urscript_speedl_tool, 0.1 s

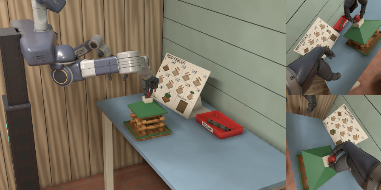R 32 808 1862, 0 100 -1, 40 1 91, 18, tips 15 31 124, 25 63 126, 6 65 125, -10 41 57, -22 42 51. L -136 795 2055, 0 100 0, -100 0 -6, 60, tips 15 -9 124, 24 -84 126, 6 -85 126, -10 -40 66, -21 -39 59. Base. Camera 1021, 0 40 92, 100 -1 0

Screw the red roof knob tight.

speedl(in_tool([0.000, 0.000, 0.000, -0.02, -0.06, 1.34]), a=5) # right
rq_move(245) # right
set_thumb([0.000, 0.000, 0.000]) # right
set_index([0.000, 0.000, 0.000]) # right
set_middle([0.000, 0.000, 0.000]) # right
set_ring([0.000, 0.000, 0.000]) # right
set_little([0.000, 0.000, 0.000]) # right
speedl(in_tool([0.000, 0.000, 0.000, 0.00, 0.00, 0.00]), a=5) # left
rq_move(95) # left
set_thumb([0.000, 0.000, 0.000]) # left
set_index([0.000, 0.000, 0.000]) # left
set_middle([0.000, 0.000, 0.000]) # left
set_ring([0.000, 0.000, 0.000]) # left
set_little([0.000, 0.000, 0.000]) # left
set_base([0.000, 0.000, 0.00])
